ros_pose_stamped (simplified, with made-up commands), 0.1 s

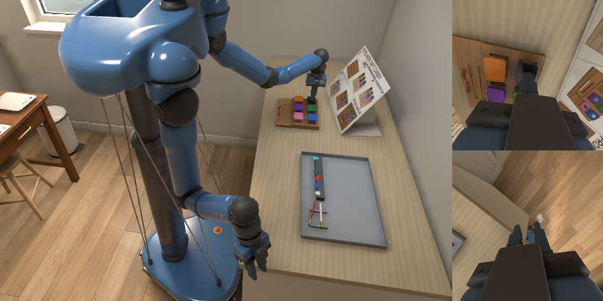R 332 -427 960, 22 -18 -96, -64 -77 0, 28. L 520 607 907, 0 0 -100, 100 2 0, 0. Base. Camera 335 -897 1840, -14 73 -67, 99 17 -1
right_pose: {position: {x: 0.3316, y: -0.4270, z: 0.9603}, orientation: {x: 0.930, y: -0.339, z: 0.135, w: 0.050}}
right_gripper: {position: 0.0277}
left_pose: {position: {x: 0.5204, y: 0.6072, z: 0.9069}, orientation: {x: -0.700, y: -0.714, z: 0.001, w: 0.001}}
left_gripper: {position: 0.0000}
base: {forward: 0.0000, left: 0.0000, turn_left: 0.000}

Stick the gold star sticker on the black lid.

left_pose: {position: {x: 0.5205, y: 0.6073, z: 0.9036}, orientation: {x: -0.700, y: -0.714, z: 0.001, w: 0.001}}
